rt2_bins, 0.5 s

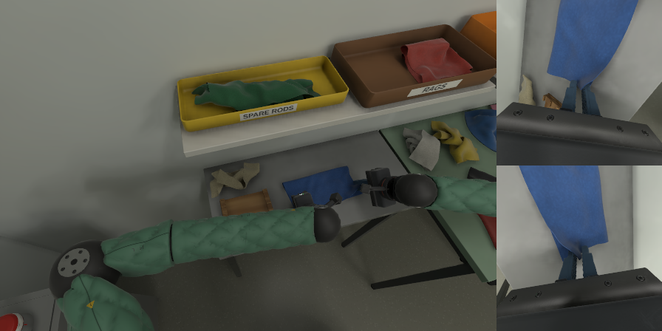R 693 -214 27, 54 15 -83, 84 3 55, 12. L 668 12 27, 55 -3 -83, -83 -15 -55, 12. Base. Camera 417 211 748, 52 -9 -85, -21 -98 -3

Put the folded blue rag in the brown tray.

0 120 126 140 127 128 128 221 120 128 140 128 129 128 221 128 128 128
